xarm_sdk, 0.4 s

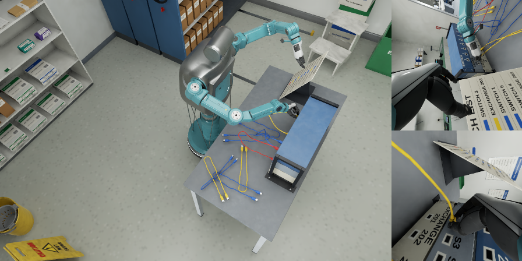R 656 101 933, 71 0 -70, 0 100 0, 0, tips 19 38 124, 16 61 125, 7 45 62. L 536 325 1182, 50 27 -82, -48 88 0, 46, tips 15 -5 124, 15 -88 126, 6 -44 74. Base. Camera 801 -1076 2526, -36 39 -85, 82 57 -9
right.set_servo_cartesian([655.8, 101.1, 933.3, 179.9, 45.5, 179.7])
right.set_gripper_position(0)
right.move_thumb(18.6, 38.2, 124.1)
right.move_index(16.4, 61.1, 124.8)
right.move_middle(6.5, 44.8, 62.1)
left.set_servo_cartesian([536.0, 325.2, 1182.4, -179.9, 34.7, -151.2])
left.set_gripper_position(407)
left.move_thumb(15.4, -5.0, 124.5)
left.move_index(14.9, -88.4, 125.7)
left.move_middle(6.4, -43.5, 74.2)
base.move(0.0, 0.0, 0.0)

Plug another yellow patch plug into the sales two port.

right.set_servo_cartesian([657.3, 97.0, 932.7, 179.9, 45.9, 179.2])
right.move_thumb(17.7, 38.2, 124.0)
right.move_index(16.4, 60.2, 124.8)
right.move_middle(6.5, 44.9, 62.1)
left.set_servo_cartesian([538.6, 325.7, 1180.8, -180.0, 34.5, -151.2])
left.set_gripper_position(404)
left.move_index(15.3, -87.8, 125.8)
left.move_middle(6.4, -43.5, 74.3)
base.move(-0.1, -0.1, 0.0)
